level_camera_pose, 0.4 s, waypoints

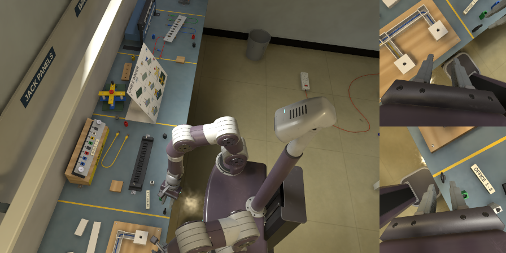R -24 1469 558, -15 93 -34, -91 0 42, 32. L -47 1363 314, -29 87 40, 81 1 58, 41. Base. Camera 1553, 5 82 57, 100 -6 0
R494867389485593466409500542032 L488841328471587540581501558041 B500500500

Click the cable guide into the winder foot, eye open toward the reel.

R491879383484593466410500543032
